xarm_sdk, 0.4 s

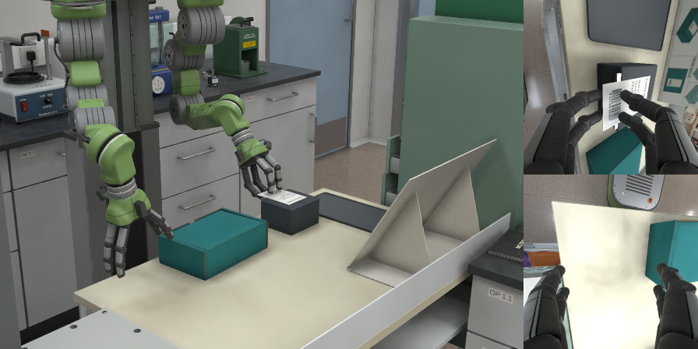R 546 -358 930, -4 24 -97, -14 96 24, 126, tips 18 -74 147, 18 74 147, -18 74 147, -18 -74 147. L 408 164 900, 61 5 -79, 79 7 61, 25, tips 18 20 146, 18 -21 147, -18 -20 147, -18 20 146. Base. Camera 1780 -1162 1607, -69 65 -33, 69 73 0
right.set_servo_cartesian([545.6, -357.7, 930.5, 165.9, -0.1, -171.9])
right.set_gripper_position(850)
right.move_thumb(18.4, -73.7, 147.1)
right.move_index(18.4, 73.8, 146.8)
right.move_middle(-18.4, 74.3, 147.0)
right.move_ring(-18.4, -73.8, 147.0)
left.set_servo_cartesian([408.1, 164.3, 899.8, 142.4, 0.0, 95.0])
left.set_gripper_position(169)
left.move_thumb(18.5, 20.5, 146.5)
left.move_index(18.4, -20.5, 146.6)
left.move_middle(-18.4, -20.5, 146.6)
left.move_ring(-18.4, 19.9, 146.4)
base.move(0.0, 0.0, 0.0)

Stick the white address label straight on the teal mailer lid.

right.set_servo_cartesian([544.8, -357.5, 930.9, 166.0, -0.1, -171.9])
right.move_thumb(18.4, -73.1, 147.1)
right.move_index(18.4, 73.6, 147.0)
right.move_middle(-18.4, 74.3, 147.1)
right.move_ring(-18.4, -73.6, 147.2)
left.set_servo_cartesian([410.2, 165.2, 900.4, 142.3, 0.1, 95.0])
left.set_gripper_position(170)
left.move_thumb(18.4, 20.3, 146.7)
left.move_index(18.4, -20.8, 146.7)
left.move_middle(-18.4, -20.9, 146.8)
left.move_ring(-18.4, 20.2, 146.5)
base.move(0.0, -0.1, 0.0)
